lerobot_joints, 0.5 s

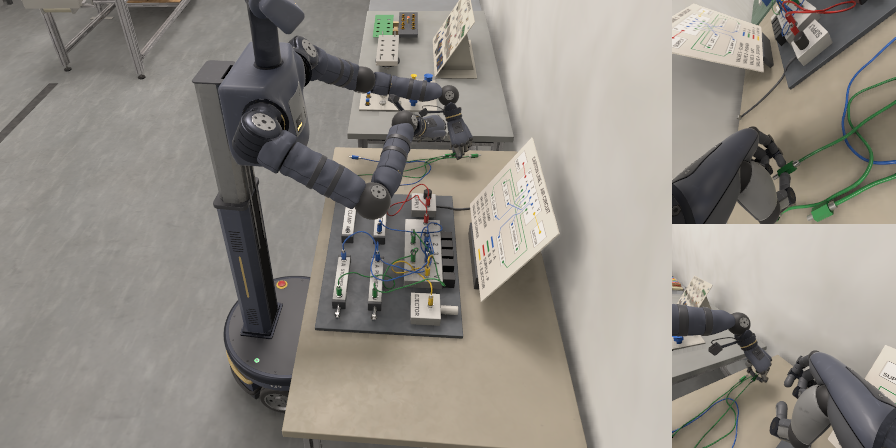R joints 63 10 -77 98 35 -51 66, 490 198 244, -4 48 -87, 83 50 24, 11, tips 17 28 106, 17 65 108, 6 43 74, -10 40 66, -21 39 60. L joints 39 44 -37 57 85 -64 -82, 593 393 41, 13 15 -98, -37 93 9, 2, tips 18 -34 106, 19 -58 108, 7 -44 64, -10 -42 57, -22 -41 52. Torso joints 780. Base. Camera 508 -1379 1250, -16 73 -66, 98 17 -4
{"right_j1.pos": 62.9, "right_j2.pos": 9.9, "right_j3.pos": -77.4, "right_j4.pos": 98.5, "right_j5.pos": 34.9, "right_j6.pos": -51.1, "right_j7.pos": 65.7, "right_grip.pos": 12, "right_thumb_x.pos": 17.1, "right_thumb_y.pos": 28.2, "right_thumb_z.pos": 106.3, "right_index_x.pos": 17.4, "right_index_y.pos": 65.4, "right_index_z.pos": 107.8, "right_middle_x.pos": 6.4, "right_middle_y.pos": 43.2, "right_middle_z.pos": 74.2, "right_ring_x.pos": -9.9, "right_ring_y.pos": 40.3, "right_ring_z.pos": 66.2, "right_little_x.pos": -21.5, "right_little_y.pos": 39.1, "right_little_z.pos": 59.6, "left_j1.pos": 39.4, "left_j2.pos": 44.1, "left_j3.pos": -37.0, "left_j4.pos": 57.4, "left_j5.pos": 84.5, "left_j6.pos": -64.3, "left_j7.pos": -81.7, "left_grip.pos": 2, "left_thumb_x.pos": 17.5, "left_thumb_y.pos": -34.1, "left_thumb_z.pos": 105.9, "left_index_x.pos": 18.6, "left_index_y.pos": -57.7, "left_index_z.pos": 107.9, "left_middle_x.pos": 6.5, "left_middle_y.pos": -44.4, "left_middle_z.pos": 64.2, "left_ring_x.pos": -10.3, "left_ring_y.pos": -42.2, "left_ring_z.pos": 57.1, "left_little_x.pos": -21.5, "left_little_y.pos": -41.0, "left_little_z.pos": 52.4, "t1.pos": 779.8, "forward.pos": 0.0, "left.pos": 0.0, "turn_left.pos": 0.0}

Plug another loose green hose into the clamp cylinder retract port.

{"right_j1.pos": 65.7, "right_j2.pos": 7.6, "right_j3.pos": -78.4, "right_j4.pos": 97.5, "right_j5.pos": 36.5, "right_j6.pos": -55.6, "right_j7.pos": 64.5, "right_grip.pos": 12, "right_thumb_x.pos": 17.1, "right_thumb_y.pos": 28.0, "right_thumb_z.pos": 106.4, "right_index_x.pos": 16.7, "right_index_y.pos": 65.2, "right_index_z.pos": 107.8, "right_middle_x.pos": 6.4, "right_middle_y.pos": 43.2, "right_middle_z.pos": 74.3, "right_ring_x.pos": -9.9, "right_ring_y.pos": 40.3, "right_ring_z.pos": 66.3, "right_little_x.pos": -21.1, "right_little_y.pos": 39.1, "right_little_z.pos": 59.9, "left_j1.pos": 37.8, "left_j2.pos": 47.3, "left_j3.pos": -34.0, "left_j4.pos": 67.9, "left_j5.pos": 88.2, "left_j6.pos": -67.0, "left_j7.pos": -54.8, "left_grip.pos": 0, "left_thumb_x.pos": 17.7, "left_thumb_y.pos": -36.7, "left_thumb_z.pos": 104.2, "left_index_x.pos": 18.5, "left_index_y.pos": -54.1, "left_index_z.pos": 105.8, "left_middle_x.pos": 6.5, "left_middle_y.pos": -44.5, "left_middle_z.pos": 64.2, "left_ring_x.pos": -10.5, "left_ring_y.pos": -42.5, "left_ring_z.pos": 56.9, "left_little_x.pos": -21.1, "left_little_y.pos": -41.0, "left_little_z.pos": 52.4, "t1.pos": 780.8, "forward.pos": 0.0, "left.pos": 0.0, "turn_left.pos": 0.0}
